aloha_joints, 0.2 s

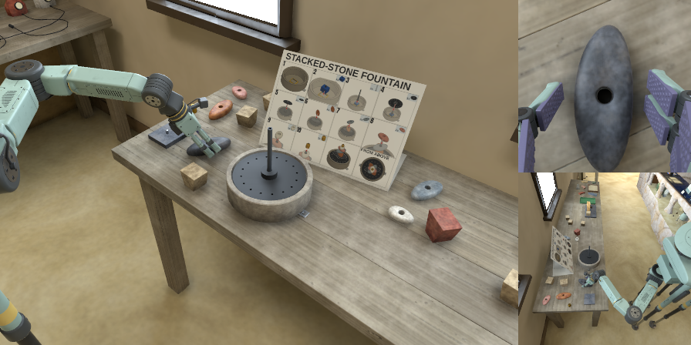R joints -54 92 90 116 108 66 -42, 776 -79 30, 46 -20 -87, -41 -91 -1, 80. Torso joints 618. Base. Camera 123 -852 785, 57 49 -66, 65 -76 0
[-0.949, 1.602, 1.573, 2.032, 1.888, 1.154, -0.729, 0.66, 0.618, 0.000, 0.000, 0.000]

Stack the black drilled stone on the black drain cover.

[-0.949, 1.602, 1.573, 2.032, 1.888, 1.154, -0.729, 0.34, 0.618, 0.000, 0.000, 0.000]
